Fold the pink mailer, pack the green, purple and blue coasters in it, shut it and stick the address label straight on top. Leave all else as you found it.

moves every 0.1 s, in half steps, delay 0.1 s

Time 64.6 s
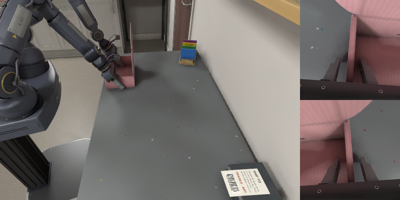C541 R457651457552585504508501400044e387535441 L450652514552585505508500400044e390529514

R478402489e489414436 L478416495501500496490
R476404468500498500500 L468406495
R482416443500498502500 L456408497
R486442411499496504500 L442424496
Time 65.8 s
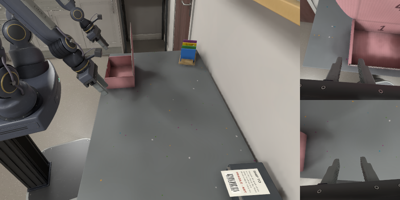C541 R449619405545589508518500402044e387498390 L430623513553585505509500400034e359506506

R493478382497494505500e489504303
R495482411497496503500 L498500498
R496488442
R500494473498498502500
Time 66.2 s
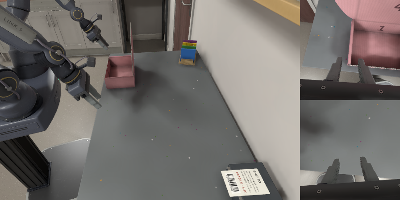C541 R447615380541591510523500403044e386498352 L430623513553585505509501400034e359506506

hold
R500498498
hold
hold
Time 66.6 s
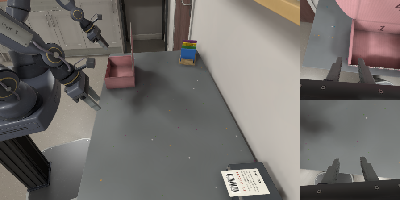C541 R447615378540591509523500403044e384499348 L431623513553585505509500400034e359506506

R498500500
hold
hold
L496498499
hold
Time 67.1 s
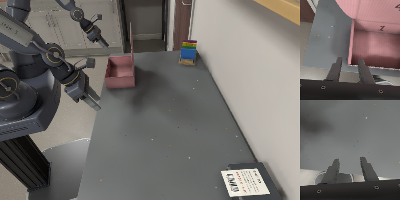C541 R447615378540591509523500403044e384498348 L431623513553585505509500400034e359506506

hold
hold
hold
B500505496
B501513489
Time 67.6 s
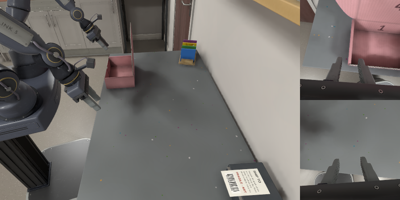C541 R447615378540591509523500403044e384498348 L430623513553585505509500400034e359506506

B502523480
B503532472
B503541465
B504549458
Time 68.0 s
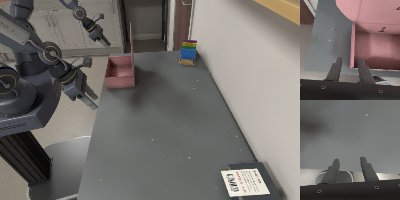C541 R444615381540591507518500402044e379498354 L434623516553585503504501400034e362506513

B506556452
B507561447
B507564444
B508570439
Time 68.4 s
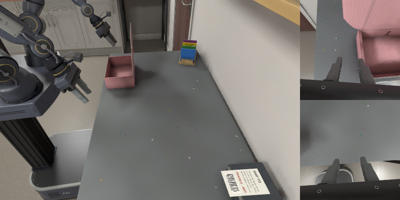C541 R434615390541591502505500400044e366498372 L442623526553585496491500400034e370506532

B508570439
B508572437
B508569440
B508569440
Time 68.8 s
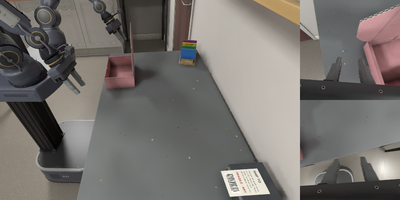C541 R423614404541591494487499401044e353498398 L455623535551585486473500404034e386506554

B507566443
B506561447
B505553454
B505547459
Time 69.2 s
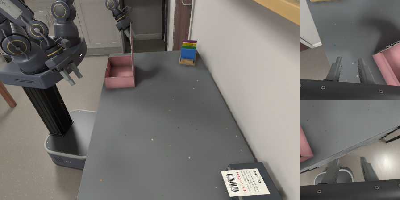C541 R415614418539591487470499405044e345498424 L469623543548585477457500410034e404506573

B504541464
B503531473
B502522481
B501512490
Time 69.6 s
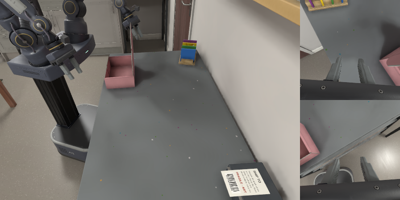C541 R412615427537591483460499408044e343498440 L479623545546585473448500415034e417506582

hold
hold
hold
hold
